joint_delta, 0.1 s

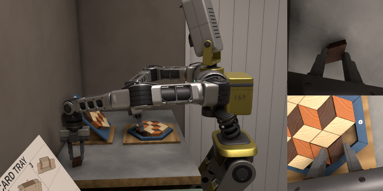R joints 87 25 -94 103 -82 90 72, 364 -57 54, -21 -2 -98, -10 99 0, 35. L joints 93 24 -112 47 -74 78 -60, 601 243 37, 0 0 -100, -99 -15 0, 31. Torso joints 380. Base. Camera 240 1313 538, 8 -97 -23, -100 -8 -2

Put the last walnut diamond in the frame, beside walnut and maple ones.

R500500500500500500500512 L500500500500500500500497
